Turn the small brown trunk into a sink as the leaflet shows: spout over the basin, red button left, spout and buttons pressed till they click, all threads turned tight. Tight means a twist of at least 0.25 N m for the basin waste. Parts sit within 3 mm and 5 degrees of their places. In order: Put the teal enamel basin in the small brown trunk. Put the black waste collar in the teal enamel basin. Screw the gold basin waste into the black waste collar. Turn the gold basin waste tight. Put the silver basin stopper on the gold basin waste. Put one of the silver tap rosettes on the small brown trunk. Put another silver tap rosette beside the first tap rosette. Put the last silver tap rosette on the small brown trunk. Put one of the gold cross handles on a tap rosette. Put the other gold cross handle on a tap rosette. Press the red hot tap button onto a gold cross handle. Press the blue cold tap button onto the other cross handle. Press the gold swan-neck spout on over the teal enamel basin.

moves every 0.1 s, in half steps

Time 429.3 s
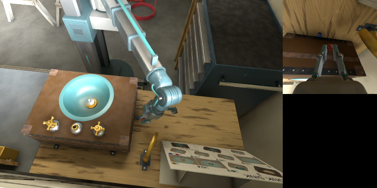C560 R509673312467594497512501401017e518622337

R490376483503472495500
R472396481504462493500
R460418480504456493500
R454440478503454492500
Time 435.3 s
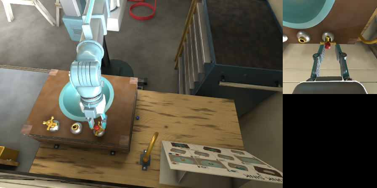C560 R464643296497595470600501493033e463593337

R534500525507540500492
R537500528507546500500
R540502527506546502500
R538502526506546502500
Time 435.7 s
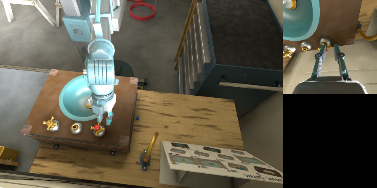C560 R470643300490596476594502467025e471593338

R540504527505546503500
R537504528505546503500
R540504527502546504500
R542504526502546504500
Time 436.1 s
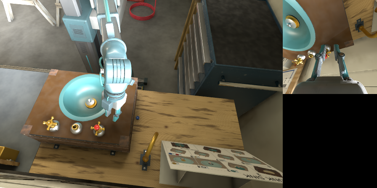C560 R477644305482597482582504443025e481593339

R552504523501546506500
R567504522501542506500
R580504518499540504500
R579506520498540506500
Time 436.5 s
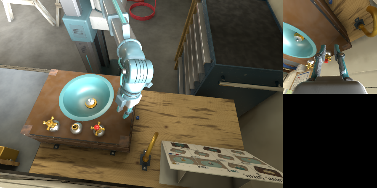C560 R488645309475596487565507424025e493594340

R567508522498542506500
R554512524497544508500
R544514525496544509500
R540518527496544509500
